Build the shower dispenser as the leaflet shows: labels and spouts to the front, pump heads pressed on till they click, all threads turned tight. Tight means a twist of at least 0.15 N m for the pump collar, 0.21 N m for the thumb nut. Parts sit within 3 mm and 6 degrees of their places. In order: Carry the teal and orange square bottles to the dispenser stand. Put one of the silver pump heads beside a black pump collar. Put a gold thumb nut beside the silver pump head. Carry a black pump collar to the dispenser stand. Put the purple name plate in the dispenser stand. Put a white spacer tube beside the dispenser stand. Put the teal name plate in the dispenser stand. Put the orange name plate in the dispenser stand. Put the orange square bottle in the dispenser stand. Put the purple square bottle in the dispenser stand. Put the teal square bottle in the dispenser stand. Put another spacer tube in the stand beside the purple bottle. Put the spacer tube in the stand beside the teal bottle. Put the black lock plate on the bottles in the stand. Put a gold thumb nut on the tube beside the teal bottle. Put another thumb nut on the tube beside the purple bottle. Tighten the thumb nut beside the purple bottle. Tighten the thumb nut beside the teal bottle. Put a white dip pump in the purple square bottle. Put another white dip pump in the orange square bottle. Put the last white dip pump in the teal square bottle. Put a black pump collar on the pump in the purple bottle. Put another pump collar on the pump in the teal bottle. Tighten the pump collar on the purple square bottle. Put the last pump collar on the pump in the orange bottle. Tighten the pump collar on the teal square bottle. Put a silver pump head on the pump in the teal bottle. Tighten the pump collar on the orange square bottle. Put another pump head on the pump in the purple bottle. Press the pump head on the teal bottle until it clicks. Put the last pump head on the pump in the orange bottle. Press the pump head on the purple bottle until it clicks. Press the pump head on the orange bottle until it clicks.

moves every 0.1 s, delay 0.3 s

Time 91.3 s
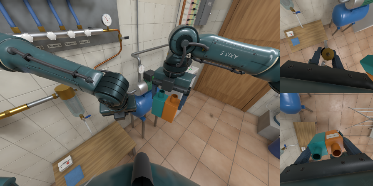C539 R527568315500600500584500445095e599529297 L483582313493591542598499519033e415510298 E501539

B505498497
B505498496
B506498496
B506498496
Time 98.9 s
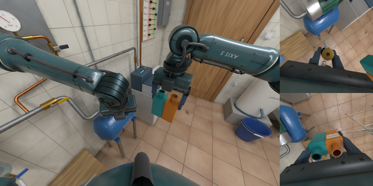C539 R527568315500600500584500445095e599529297 L483582313493591542598499519033e415510298 E501539

B508497494
B509497494
B509497494
B509497493
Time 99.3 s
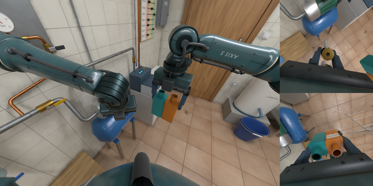C539 R527568315500600500584500445095e599529297 L483582313493591542598499519033e415510298 E501539

B510496493
B510496493
B509497493
B509497494
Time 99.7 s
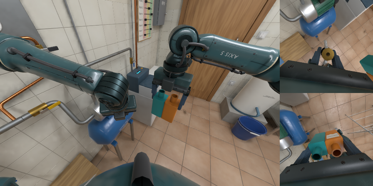C539 R527568315500600500584500445095e599529297 L483582313493591542598499519033e415510298 E501539

B509497494
B508497495
B506498495
B505498496
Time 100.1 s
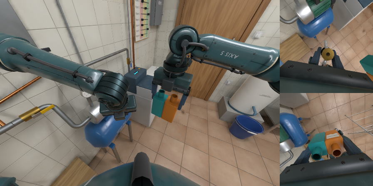C539 R527568315500600500584500445095e599529297 L483582313492591542598500519033e415510298 E501539

B504499497
B503499498
hold
B503499498
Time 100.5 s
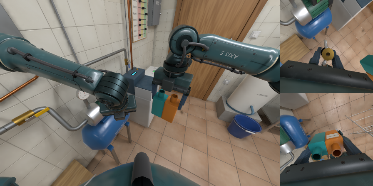C539 R527568315500600500584500445095e599529297 L483582313492591542598500519033e415510298 E501539

B508498495
B512496492
B510496493
hold
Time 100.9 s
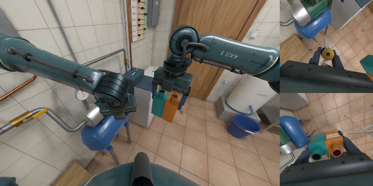C539 R527568315500600500584500445095e599529297 L483582313493591542598499519033e415510298 E501539

hold
B500500500
B502500499
B503499498
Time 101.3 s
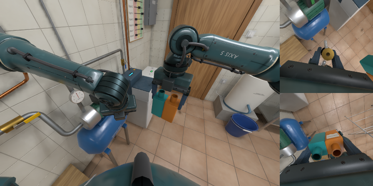C539 R527568314500600500584500445095e598529296 L482582313492591541598500519033e415510297 E501539

B503499497
B504499497
B504499497
B505498497
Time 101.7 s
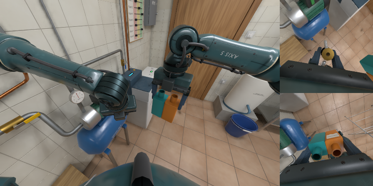C539 R527568314500600500584500445095e599529297 L483582313493591541598499519033e415510297 E501539

B505498497
B506498496
B506498495
B507498495
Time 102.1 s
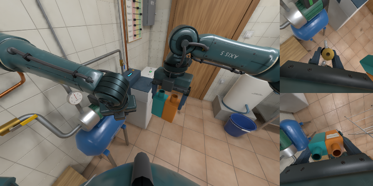C539 R527568315500600500584500445095e599529297 L483582313493591542598499519033e415510298 E501539

B507498495
B507497495
B508497495
B509497494
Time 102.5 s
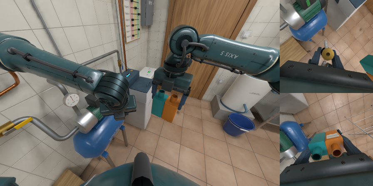C539 R527568315500600500584500445095e599529297 L483582313493591542598499519033e415510298 E501539

B509497494
B509497494
B509497494
B509497493
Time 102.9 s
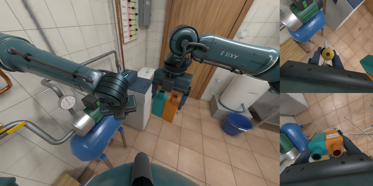C539 R527568315500600500584500445095e599529297 L483582313492591542598500519033e415510298 E501539

B510496493
B510496493
B510497493
B510497493
